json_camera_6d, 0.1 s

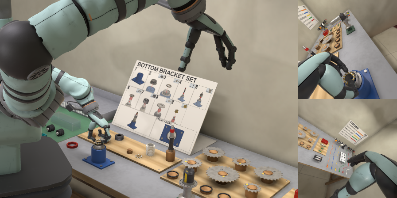R 111 -67 979, -5 94 35, 91 -10 40, 81, tips 13 -10 103, 18 89 104, 3 90 105. L -182 159 1795, -12 98 17, -93 -17 33, 13, tips 14 -21 91, 14 -55 92, 5 -37 57. Base. Camera 858, 5 -94 -35
{"right": {"position": [0.111, -0.067, 0.979], "rotation": [-0.406, -0.336, 0.850, 0.913, -0.098, 0.397], "gripper": 0.081, "thumb": [0.013, -0.010, 0.103], "index": [0.018, 0.089, 0.104], "middle": [0.003, 0.090, 0.105]}, "left": {"position": [-0.182, 0.159, 1.795], "rotation": [-0.351, 0.123, -0.928, -0.929, -0.169, 0.329], "gripper": 0.013, "thumb": [0.014, -0.021, 0.091], "index": [0.014, -0.055, 0.092], "middle": [0.005, -0.037, 0.057]}, "base": [0.000, 0.000, 0.000]}

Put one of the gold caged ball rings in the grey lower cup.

{"right": {"position": [0.111, -0.067, 0.979], "rotation": [-0.406, -0.337, 0.850, 0.913, -0.097, 0.397], "gripper": 0.081, "thumb": [0.013, -0.010, 0.103], "index": [0.018, 0.089, 0.104], "middle": [0.003, 0.090, 0.105]}, "left": {"position": [-0.182, 0.160, 1.795], "rotation": [-0.332, -0.007, -0.943, -0.929, -0.171, 0.328], "gripper": 0.010, "thumb": [0.014, -0.022, 0.090], "index": [0.015, -0.052, 0.090], "middle": [0.005, -0.037, 0.057]}, "base": [0.000, 0.000, 0.000]}
